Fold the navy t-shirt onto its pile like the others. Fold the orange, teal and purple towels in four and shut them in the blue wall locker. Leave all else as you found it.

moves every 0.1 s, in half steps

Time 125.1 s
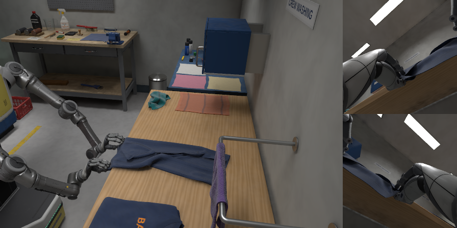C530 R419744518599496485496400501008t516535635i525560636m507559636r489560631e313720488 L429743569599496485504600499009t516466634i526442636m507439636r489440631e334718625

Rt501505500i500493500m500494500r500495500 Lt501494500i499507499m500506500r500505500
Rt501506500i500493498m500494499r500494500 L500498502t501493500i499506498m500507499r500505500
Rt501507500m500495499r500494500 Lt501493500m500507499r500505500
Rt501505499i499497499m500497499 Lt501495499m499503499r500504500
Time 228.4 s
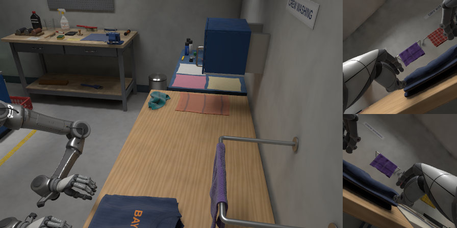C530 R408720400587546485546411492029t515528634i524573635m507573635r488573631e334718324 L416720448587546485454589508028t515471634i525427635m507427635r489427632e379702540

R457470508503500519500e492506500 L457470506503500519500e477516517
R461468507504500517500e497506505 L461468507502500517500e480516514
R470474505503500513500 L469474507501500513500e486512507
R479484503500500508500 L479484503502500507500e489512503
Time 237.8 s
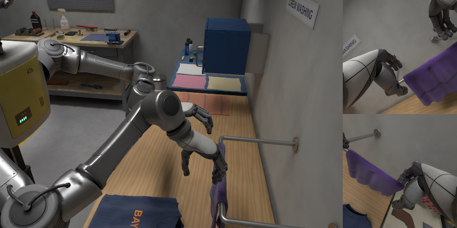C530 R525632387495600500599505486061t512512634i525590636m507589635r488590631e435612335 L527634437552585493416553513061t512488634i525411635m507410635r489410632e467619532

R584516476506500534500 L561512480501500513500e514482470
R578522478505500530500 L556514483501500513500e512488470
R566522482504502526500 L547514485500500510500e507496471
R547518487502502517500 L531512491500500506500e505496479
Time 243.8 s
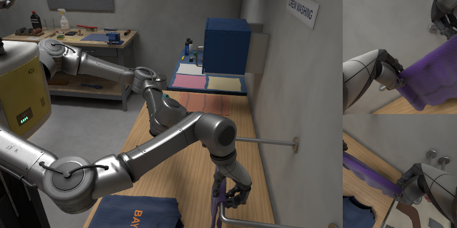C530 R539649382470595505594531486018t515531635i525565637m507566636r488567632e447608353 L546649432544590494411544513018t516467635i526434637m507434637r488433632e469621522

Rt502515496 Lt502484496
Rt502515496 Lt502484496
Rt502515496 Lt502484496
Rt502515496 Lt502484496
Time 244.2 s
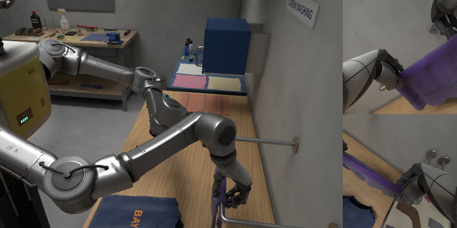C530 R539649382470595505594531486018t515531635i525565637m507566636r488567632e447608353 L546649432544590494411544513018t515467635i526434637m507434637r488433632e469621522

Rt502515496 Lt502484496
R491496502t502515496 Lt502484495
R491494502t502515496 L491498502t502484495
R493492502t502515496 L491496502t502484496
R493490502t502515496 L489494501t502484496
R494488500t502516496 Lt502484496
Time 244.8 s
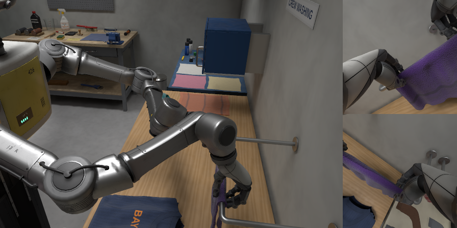C530 R539649382469595505594531486018t515531635i525565637m507566636r488567632e447608353 L545649432543590494411544513018t516467635i526433637m507433637r488433632e469621522

R494486500t502515496 L489492501t502484496
R494486500t502516496 L487490501t502484495
R493486502t502516496 L487488503t502484495
R493486502t502516496 L487488503t502484495
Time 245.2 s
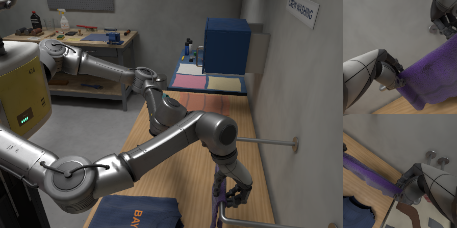C530 R540648382469595505594531486018t515531635i526565637m507566636r488566632e447607353 L545648432543590494411544513018t516467635i526433637m507433637r488433632e469621523

R493488502t502515496 L487488501t502485496
R493490502t502515496 L487490501t502485496
Rt501513496 L489494501t502485496
R493498502t501511497 L494498500t501487496
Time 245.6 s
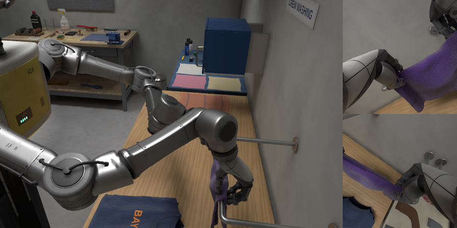C530 R540646382470595505594530486012t516537634i526566637m507565636r488564631e447606353 L544646432544590494411544513013t516464634i526435637m507434637r488436631e469620523

Rt501510497 L496502501t501488497r500501500
R493500502t501510497 L496502501t501489497
R493498502t501510497r500499500 Lt501489496e503494497
Rt501510497 L496500501t501489496r500501500
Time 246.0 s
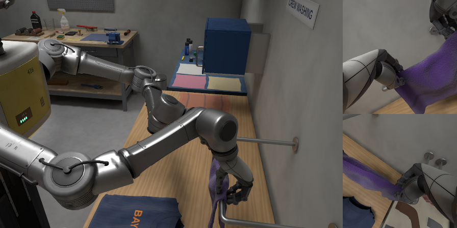C530 R540645382470595505594530486011t516537634i525565637m507565636r488564631e448606354 L544646432544590494411544513012t516463634i525436636m506435637r488436631e469619523

R493498502t501509497 L494500500t501489496
R494498500t500509498r500499500 L494500500t501489497
Rt500508498 Lt500491498r500501500
R493500502t500507498r500499500 L496500501t500492498
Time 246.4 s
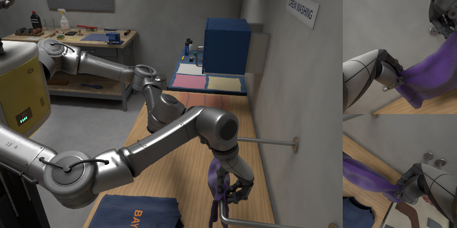C530 R540644382470595505594530486006t517540633i525561635m507563635r488563631e448605354 L544645432544590494411544513007t517460633i525437636m506436636r488437631e469619523

Rt500507498r500499500 Lt500492498
R496502501t500507498 L496502501t500492498r500501500
Rt500507498r500499500 L496502501t500492497
R496502501t500507498m500496499 Lt500492497
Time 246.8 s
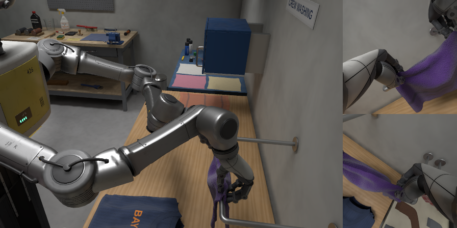C530 R540644382470595505594530486004t517540633i524559635m507562635r488562631e448605354 L543645432544590494411544513004t517459633i525439635m506438635r488438631e469619523

Rt500507498r500499500 L498500501t500492498i499508498r500501500
R496500501t500507498r500499500 L496500501t500492498
Rt500507498i499494498m500496499 L496500501t500492498
R496498501t500507498r500499499 Lt501491497i499508497m500505498r500501500
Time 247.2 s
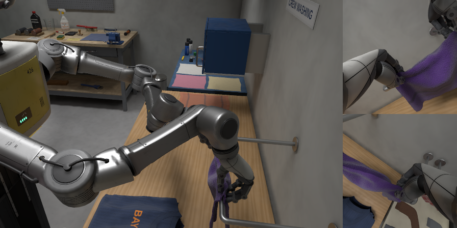C530 R540644382470595505594531486004t517540633i524559635m507562635r488561631e448605354 L543644432544590494411544513004t517460634i525441636m506439635r488439631e469619523

Rt500507498 L498498501t501491497
R498496500t500508497i499494498r500499500 L496496501t501491497
R498494500t500508497r500501500 L496496501t501491497r500501500
R498494501t500508497m499496498 L496494501t501491497
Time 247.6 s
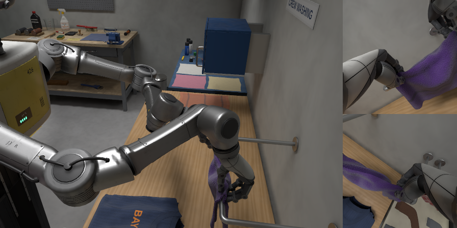C530 R540643382469595505594531486003t517540633i524558635m507561635r488560631e448605354 L543644432543590494411544513004t517460634i526441635m506439635r489440631e469618523

R498492501t500508498i499494498m499496499r500499500 L496492501t501491497
Rt500508498r501500500 L494492500t501491497r500501500
Rt500508498 Lt501491497
Rt500509497i499493498 Lt501491497
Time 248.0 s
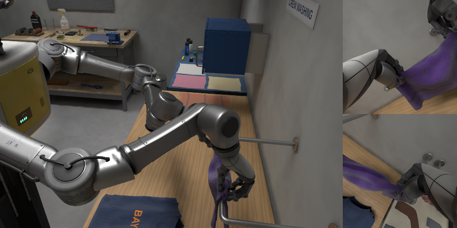C530 R540643382469595505594531486003t517540633i524558635m506560636r489560631e448604355 L542643432543590494411544513004t517460633i526441635m506439635r489441631e469618524

Rt500509497m500496498 Lt501491497r500501499
Rt501509497r499500500 Lt501491497
Rt501509497 Lt501491497r500501500
Rt501509497 Lt501491498
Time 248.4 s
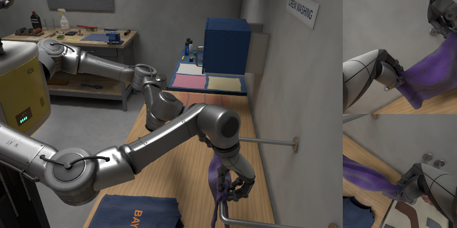C530 R541643382470595505594531486003t517539634i525557635m506560635r489561631e448604355 L542643432543590494411544513004t517460633i526441635m506439635r489442631e469618524

Rt501510497 Lt501491498
Rt501510498 Lt501491497
Rt501510498 Lt501491497r500501500
Rt501510497 Lt501491497
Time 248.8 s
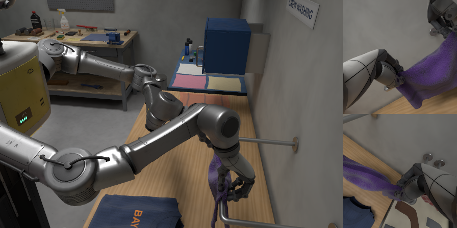C530 R541643382470595505594531486003t517540634i525558636m506560635r488561631e448604355 L542643432543590494411544513004t517460634i526441635m506439635r489443631e469618524

Rt501510496i499492497m500495498 L498498501t501491497
Rt501510496 Lt501491497r500501500
Rt501510497 Lt501491497
Rt501510497 Lt501491497
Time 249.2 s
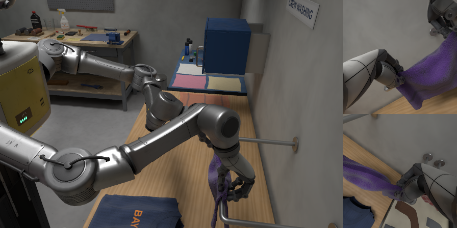C530 R541643382470595505594531486003t517539634i525557635m506560635r488561631e448604355 L542643432543590494411544513004t517460634i526441635m506439635r489444631e469618524

Rt501510497 Lt501491497r500501500
Rt501510497 Lt501491497
Rt501510497 Lt501490497
Rt501510497 Lt501490497r500501499
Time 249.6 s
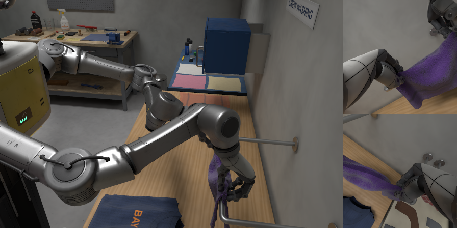C530 R541643382470595505594531486003t517539634i525557635m506560635r488561631e448604355 L542643432543590494411544513003t517460634i526441635m506439635r489445631e469618524

Rt501510497 Lt501490497
R496494501t501514496i498491497m500494498 L498496501t501487496i498509497m500506498r500501499
R496488501499500496500t502523491i497486494m500492496r500498500 L498490501t502478491i497514494m500508496r500501499
R494478500498500491500t503526489i497484493m500491496r500498499 L500478500t503475489i496516493m499509496r500502499
R490462500498500485500t503527489m499490496 L500462500t503474489i496516493m499509496
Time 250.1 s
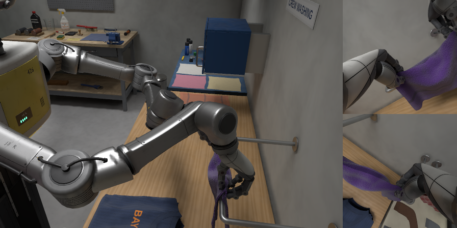C530 R540640382474596504595526486001t517540634i527556635m507560636r488559630e448604353 L543640432543590494411544513002t517459633i525441635m506440635r489446630e470617524

R485448500499500481500t503526489r500498500 L500446500t503475489r500501500
R481436501498500477500t503527488r500499500 L500434500t503475489i497517493e512462495
R477430502497500472500t503527489m500489495 L500428502t503475489m500509496e512458495
R474428504495500470500t503526489m500489495r500499500 L498428501t503474489e510460494
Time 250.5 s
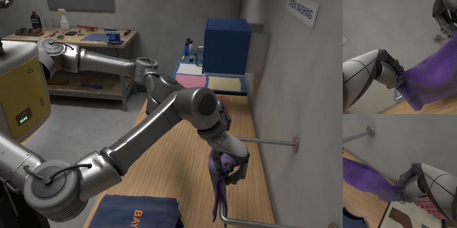C530 R538626382493600501599507485000t517541634i529555635m507560636r488558630e443604344 L543627432543590494411544513002t517459633i526442636m507440635r489446630e472610523

R472430503497500472500t503526489 L495430503t503474489r500501500e510460494
R466426504497500472500t503526489i493485494 L485424502t503474489m499510496e509458496
R462426505497498472500t503526489r500499500 L474422506500500498500t503474489e506462500
R455426505495498472500t503527488 L461424507t503474489i495517493e505462503
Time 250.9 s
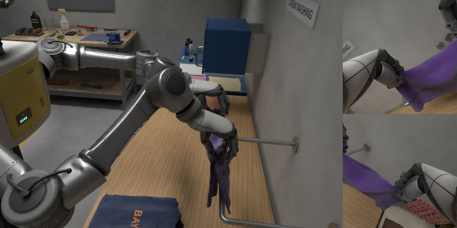C530 R532611382515599498598485486000t517541634i529555636m507560637r488557630e438603336 L540611433544590494411545513001t517459633i527442636m506441636r489447630e473601524

R451434504495500472500t503527488i492485493m499488494r500499500 L451434506500500498500t503474489r500501500
R449456506496500474500t503527488r500499500e473506468 L449454508t503473489
R449480508497500479500t503527489i494483493 L450478510t503473488
R445508515498500485500t503527489i498481492r500499500 L447506515500500500500t503473488m500510495r500501500
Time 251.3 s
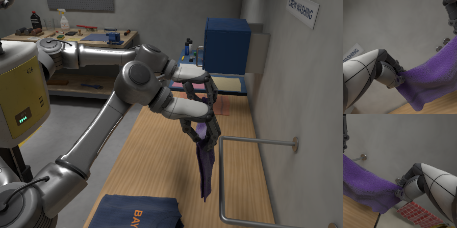C530 R521603384533594495593467486000t517542634i524557636m507558636r488556630e432604329 L529603434545589494412545513002t517459634i526442636m506441636r489447630e474596526

R441528520499500489500t503527489 L443526521t503473488i496518492
R439544528499500489500t503527488m499489495r500499500 L441540529t503473488
R440554534499500489500t503527488i491484493r500499500 L440552532t503473488r500502499
R443560537498500491500t503527488 L444560533t503473488i491514494e483542535
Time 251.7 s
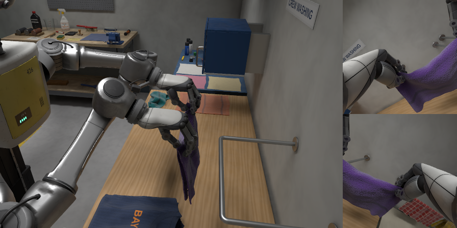C530 R509612389541591494590458486000t517542634i529555636m508559636r488554630e426614326 L517613440545589493412546513000t517459634i531444635m507441636r488449630e471604532

R450562537498500493500t503527488r500499500 L452560535t503473488e482538541
R463562534500500494500t503527488 L465560534t503473488e480538538
R475560533499500496500t503527488m498488495r500499500 L476558531t503473488i493517492e480540532
R482560532t503527488r500499500 L482560531t503473488e479534536
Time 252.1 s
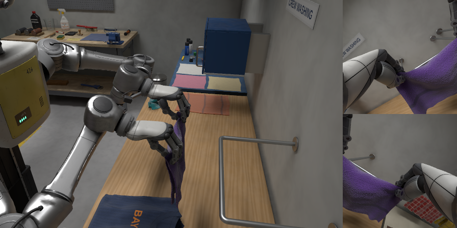C530 R502625396546589493588454487000t517542634i529555636m507558637r488553630e423625328 L510626447545589494412546513000t517458633i525441636m507442635r488449629e467612539

R483562533t503527488 L483562533t503473489
R485562533t503527488m499489494r500499500e495538521 L485562535t503473489i497520492
R489562534t503527488r500499500e497534522 L487562536t503474488
R492558533t503527488e497534522 L492560533t503474488
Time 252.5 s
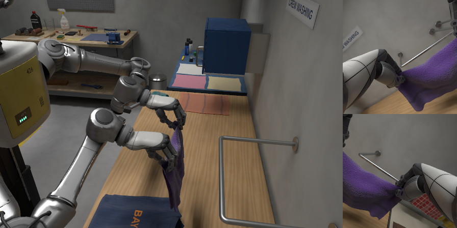C530 R500639403545589493588454487000t517542634i529555636m506557636r488552630e422634333 L508639454545589494412545513001t517458634i518440637m506443635r488450629e461619548

R495552528t503527488r500499499e497532522 L495552528t503473488i503521491
R497536520t503527488r500499499e496522516 L498536518t503473488
R497522512t503527488e500512510 L500520510t503473488
R497508503t503527488 L497508503t503473488
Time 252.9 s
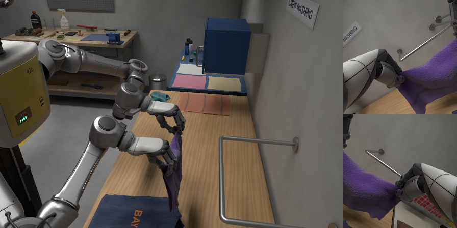C530 R500646407545589493588454487000t517542634i529555636m506557636r488551629e421639336 L508647458545589494412545513000t517458634i520440637m506443635r488449629e457623552

R498500500t503527488 Lt503473488
Rt503527488 Lt503473488
Rt503527488 Lt503473488
Rt503527488 Lt503473488
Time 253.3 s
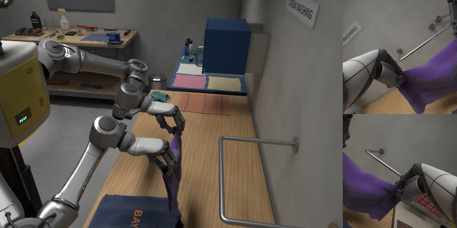C530 R500646407545589493588454487000t517542634i529555636m506557636r488551629e421639336 L508647458545589494412545513000t517458634i520440637m506443635r488449629e457623553

Rt503527488 Lt503473488
Rt503527488 Lt503473488
Rt503527488 Lt503473488
Rt503527488 Lt503473488
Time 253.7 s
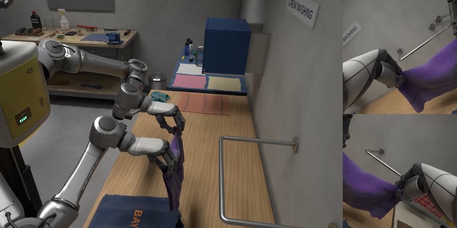C530 R500646407545589493588454487000t517542634i529555636m506557636r488551629e421639336 L508647458545589494412545513000t517458634i520440637m506443635r488449629e457623553

Rt503527488 Lt503473488
Rt503527488 L498498501t503473488
Rt503527488 Lt503473488
Rt503527488 Lt503473488
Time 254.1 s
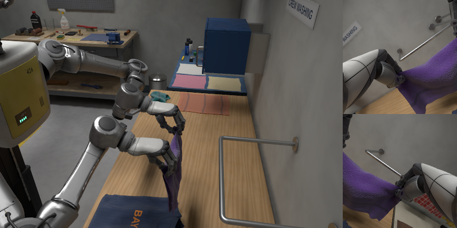C530 R500646407545589493588454487000t517542634i529555636m506557636r488551629e421639336 L508647458545589494412545513000t517458634i520440637m506443635r488449629e457623553

Rt503527488 Lt503473488
Rt503527488 Lt503473488
Rt503527488 Lt503473488
Rt503527488 Lt503473488
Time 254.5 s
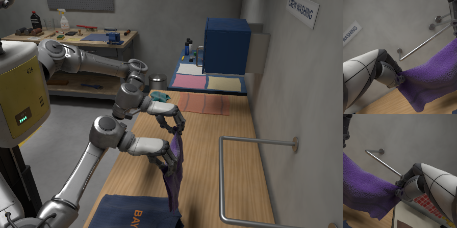C530 R500646407545589493588454487000t517542634i529555636m506557636r488551629e421639336 L508647458545589494412545513000t517458634i520440637m506443635r488449629e457623553

Rt503527488 Lt503473488
Rt503527488 Lt503473488
Rt503527488 Lt503473488
Rt503527488 Lt503473488
